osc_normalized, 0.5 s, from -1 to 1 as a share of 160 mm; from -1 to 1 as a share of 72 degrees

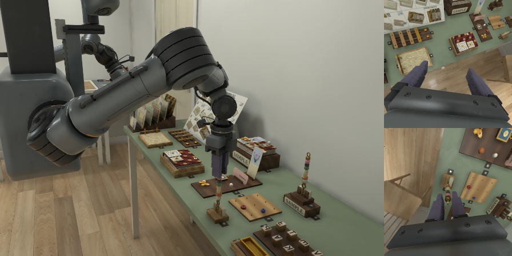R 474 -224 156, 0 0 -100, 90 44 0, 22. L 369 386 279, 48 -33 -81, -50 -86 5, 94. Base. Camera 35 -955 572, 40 86 -31, 91 -42 2

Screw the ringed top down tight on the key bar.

[0.000, 0.000, 0.000, 0.000, 0.000, -0.031, 0.83, 0.000, 0.000, 0.000, 0.000, 0.000, 0.000, -1.00, 0.000, 0.000, 0.000]
